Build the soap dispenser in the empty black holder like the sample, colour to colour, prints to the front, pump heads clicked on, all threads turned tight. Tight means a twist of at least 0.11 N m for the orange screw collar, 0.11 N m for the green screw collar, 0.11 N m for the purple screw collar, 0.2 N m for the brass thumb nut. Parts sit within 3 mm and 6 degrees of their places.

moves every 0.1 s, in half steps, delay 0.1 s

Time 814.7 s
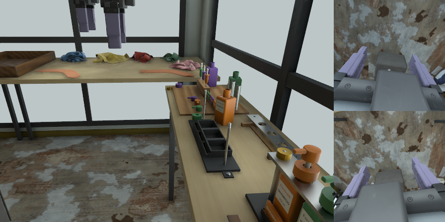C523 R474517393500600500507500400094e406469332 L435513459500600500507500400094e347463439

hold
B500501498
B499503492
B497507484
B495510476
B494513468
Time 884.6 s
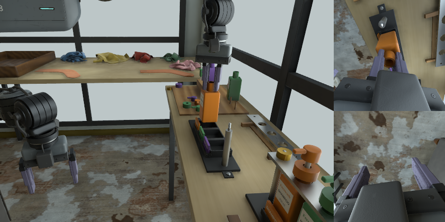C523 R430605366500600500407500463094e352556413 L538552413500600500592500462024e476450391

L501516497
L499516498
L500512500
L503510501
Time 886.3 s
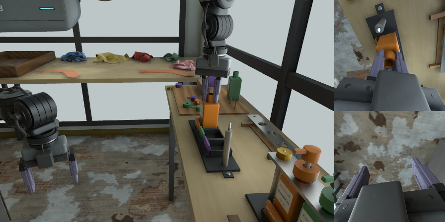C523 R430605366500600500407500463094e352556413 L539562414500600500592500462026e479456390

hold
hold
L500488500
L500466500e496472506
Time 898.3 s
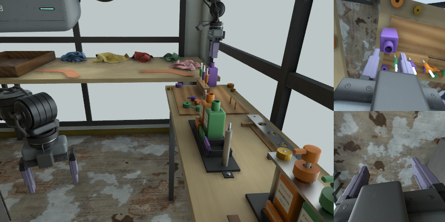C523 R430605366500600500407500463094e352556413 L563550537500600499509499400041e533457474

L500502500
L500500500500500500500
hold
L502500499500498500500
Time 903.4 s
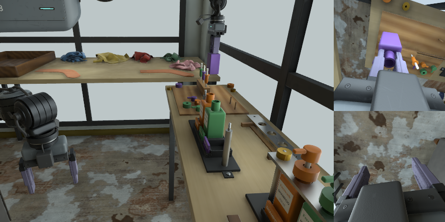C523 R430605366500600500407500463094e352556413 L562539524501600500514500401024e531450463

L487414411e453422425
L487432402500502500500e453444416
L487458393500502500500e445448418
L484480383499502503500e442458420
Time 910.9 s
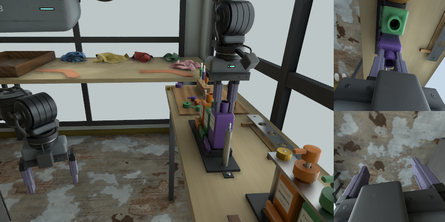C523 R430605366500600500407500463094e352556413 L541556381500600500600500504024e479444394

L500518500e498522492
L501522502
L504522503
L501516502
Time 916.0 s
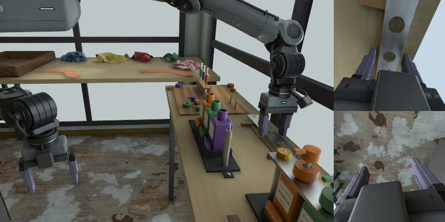C523 R430605366500600500407500463094e352556413 L587585402500600500600500508050e521484423

hold
hold
L497490499
L493470499
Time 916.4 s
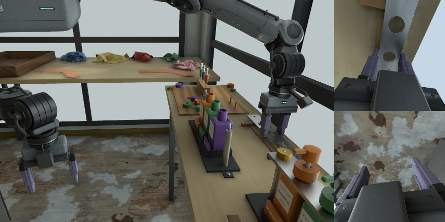C523 R430605366500600500407500463094e352556413 L587585403500600500600500508044e521484423

L473446496500502500500e470454444
L444426490e436438411
L420414487e413424403
L407412488e407422417
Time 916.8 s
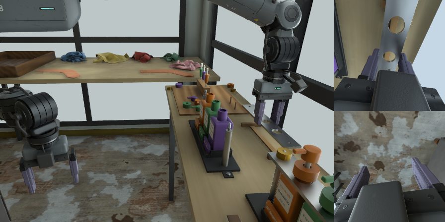C523 R430605366500600500407500463094e352556413 L578572401501600499600499507044e513475411

L403414490e408418436
L403416490
L401432489
L395462487
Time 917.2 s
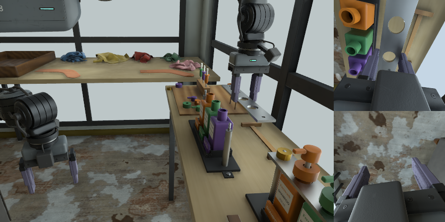C523 R430605366500600500407500463094e352556413 L557554399501600499600499507044e491457396

L410492489
L438518493
L468524498
L488512499
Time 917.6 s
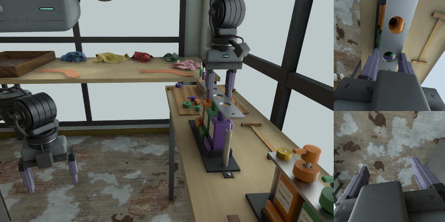C523 R430605366500600500407500463094e352556413 L540554397500600500600500507044e474454389

hold
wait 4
L503498501
hold
hold
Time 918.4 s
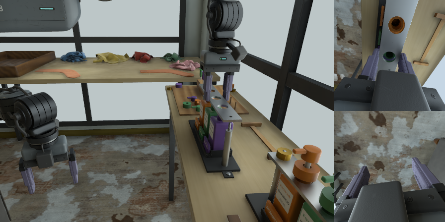C523 R430605366500600500407500463094e352556413 L540554397500600500600500507044e473455389

hold
L500502500
L500506500
L500508500
L500506500
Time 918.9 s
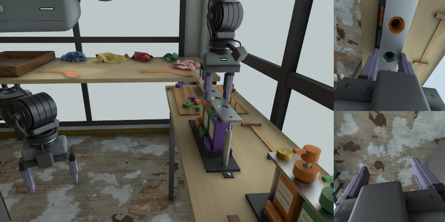C523 R430605366500600500407500463094e352556413 L540555397500600500600500507044e473455388

L499506498
L499506498
hold
hold
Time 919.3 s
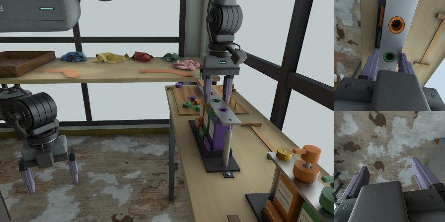C523 R430605366500600500407500463094e352556413 L539557397500600500600500507044e473456388

hold
L500512500
L500524500
L500524500
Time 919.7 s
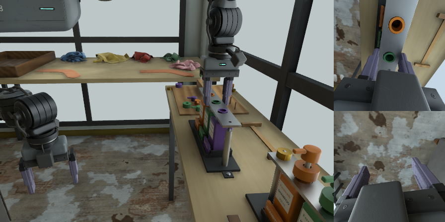C523 R430605366500600500407500463094e352556413 L539559397500600500600500507044e473457388

L500518500
L500510500
hold
hold
L500502500500500500510
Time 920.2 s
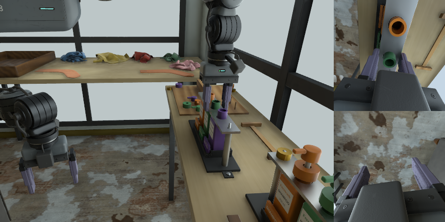C523 R430605366500600500407500463094e352556413 L539562397500600500600500507044e474459388

hold
hold
hold
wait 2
L500490500
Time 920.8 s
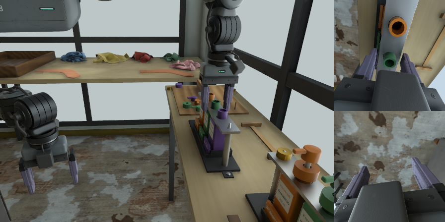C523 R430605366500600500407500463094e352556413 L539562397500600500600500507054e474460388

L499472503e497476504
L501456515
L504450536
L507454564
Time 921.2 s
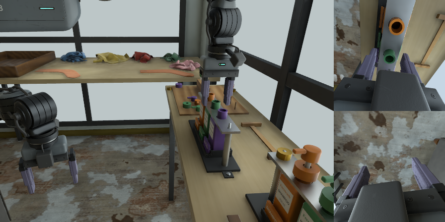C523 R430605366500600500407500463094e352556413 L539557399500600500600500507054e474455389

L509466594
L510482609
L511494615
L512500617e561500528
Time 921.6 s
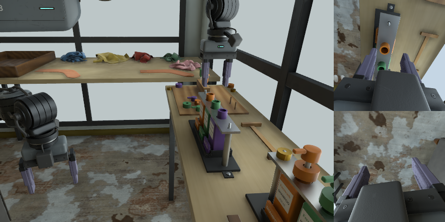C523 R430605366500600500407500463094e352556413 L542549417500600500600500507054e479452391

L511500615e568478542
L511500615e569474548
L509502616e569492548
L509502616
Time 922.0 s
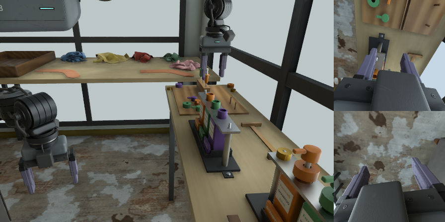C523 R430605366500600500407500463094e352556413 L544549443500600500600500507054e494449400

L511502615
L512500617
L511500615
L512500613e561486586
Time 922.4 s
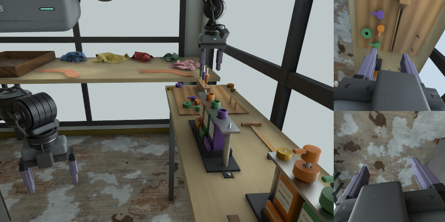C523 R430605366500600500407500463094e352556413 L547549469500600500600500507054e510451413

L512502608e554478594
L507502590
L505500564
L502500535
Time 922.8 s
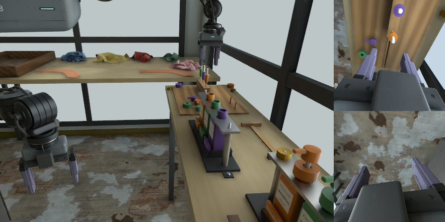C523 R430605366500600500407500463094e352556413 L549549493500600500600500507054e522450431

L500500513
hold
hold
L502512499500498500470
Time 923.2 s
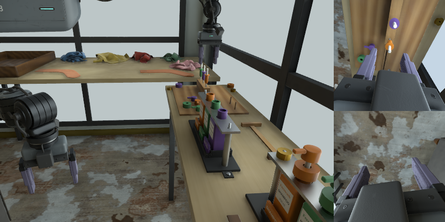C523 R430605366500600500407500463094e352556413 L550549497500600500600500507054e524450435

L502526499
L502538499
L501546497
L499540498
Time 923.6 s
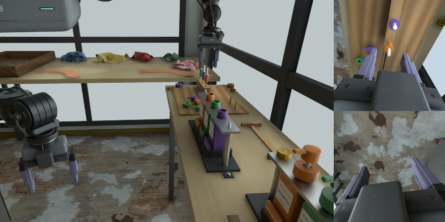C523 R430605366500600500407500463094e352556413 L550554497500600500600500508054e525453436

L499528498
L500514500
L500504500
hold
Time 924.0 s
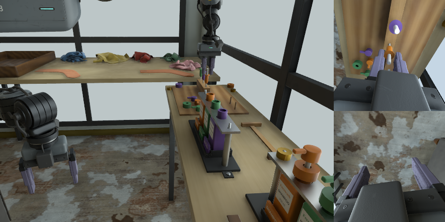C523 R430605366500600500407500463094e352556413 L550561497500600500600500508024e527456437

hold
L500500500500500500476
hold
hold
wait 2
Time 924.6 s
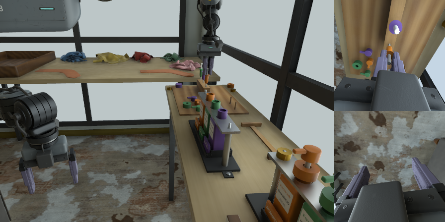C523 R430605366500600500407500463094e352556413 L550561497500600500600500508008e527456437

hold
L500492500
L500480500
L502470499
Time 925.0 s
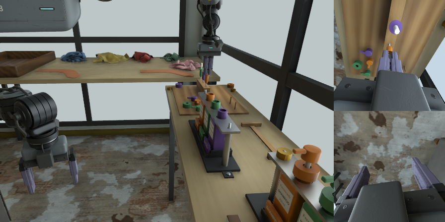C523 R430605366500600500407500463094e352556413 L550561497500600500600500508007e526456437

L500464500
L500462500
L500462500
L499454498
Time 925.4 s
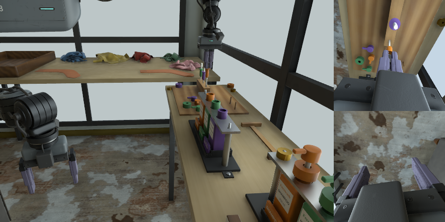C523 R430605366500600500407500463094e352556413 L550553497500600500600500508007e525452435

L499442494e484464490
L497440472e470444481
L493450441e454444458
L489460411e444460436
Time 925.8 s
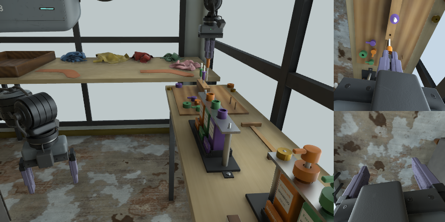C523 R430605366500600500407500463094e352556413 L550541494500600500600500508007e521444432

L487466393
L487468384
L484470383
L484470383
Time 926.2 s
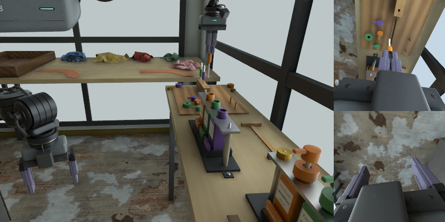C523 R430605366500600500407500463094e352556413 L547533472500600500600500508007e506437416

L486468382
L486468382
L486468382e419478467
L487470384e425480475
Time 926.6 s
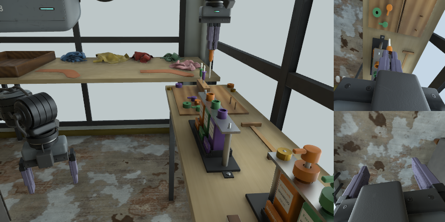C523 R430605366500600500407500463094e352556413 L543526446500600500600500508007e486433403

L487474384e433474487
L488488396e448472499
L491506420e470488497
L494524447
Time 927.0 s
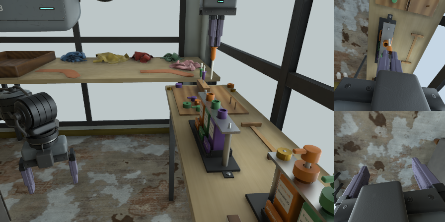C523 R430605366500600500407500463094e352556413 L540521420500600500600500508007e471428400

L496538475
L498534492
L500516500
hold
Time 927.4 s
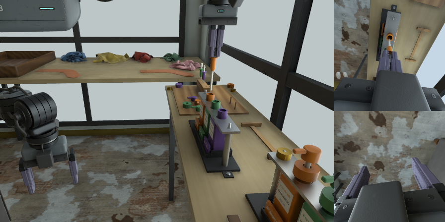C523 R430605366500600500407500463094e352556413 L538527413500600500600500508007e470431398

hold
L501514502
L501530502
L501546502
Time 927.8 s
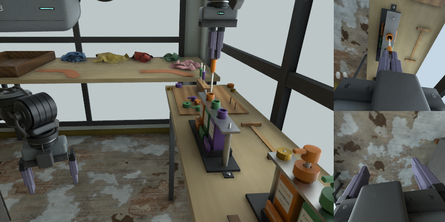C523 R430605366500600500407500463094e352556413 L539529413500600500600500508007e471432397

L500556500
L500558500
L500554500
L500542500
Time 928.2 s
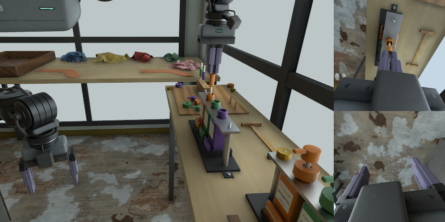C523 R430605366500600500407500463094e352556413 L539540413500600500600500508007e474439395

L500532500e507514496
L500532500e511514499
L500536500
L500534500
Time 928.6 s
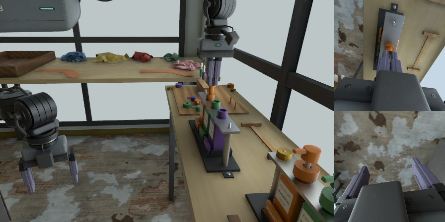C523 R430605366500600500407500463094e352556413 L539549413500600500600500508007e477443394

L500526500
L500514500
hold
hold
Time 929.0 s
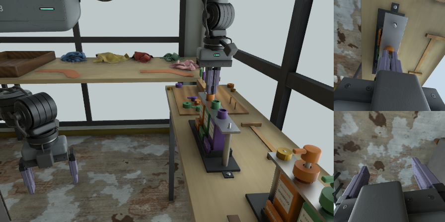C523 R430605366500600500407500463094e352556413 L539555413500600500600500508007e479447393

hold
L500500500502500499517
hold
hold
hold
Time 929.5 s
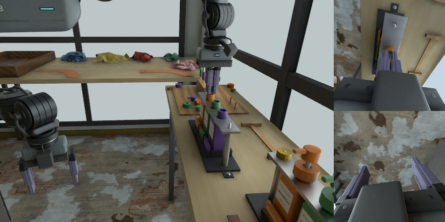C523 R430605366500600500407500463094e352556413 L539555413500600501600500508007e478447392

hold
hold
L500490500
L500470500
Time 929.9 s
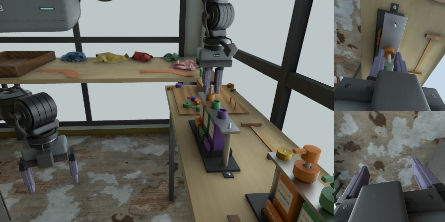C523 R430605366500600500407500463094e352556413 L539555413500600501600500508024e478447392

L501446502
L500424504
L501426520
L504452545e508466521
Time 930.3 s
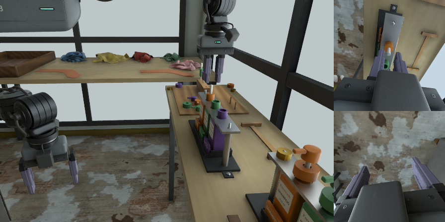C523 R430605366500600500407500463094e352556413 L539543414501600501600499508024e475441394

L508478574
L510496600
L510506614
L511510620
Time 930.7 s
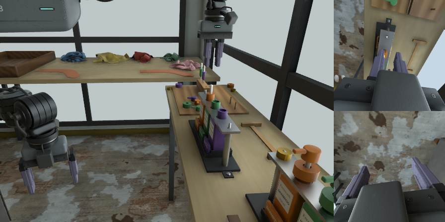C523 R430605366500600500407500463094e352556413 L541537429501600500600499508024e480436398

L511510620
L511508620e578504553
L511508620
L512508617500500500500
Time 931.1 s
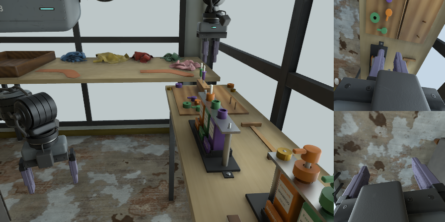C523 R430605366500600500407500463094e352556413 L543539456500600500600500508024e497438407

L512510617
L510510618
L511508620
L511508620
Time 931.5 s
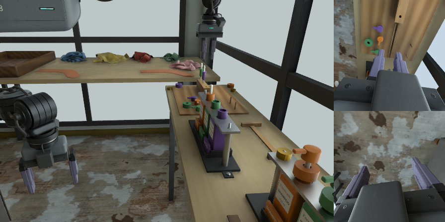C523 R430605366500600500407500463094e352556413 L546541482500600500600500508024e514441423

L510512609
L509518594
L506526571
L504536538500500500500e517514543
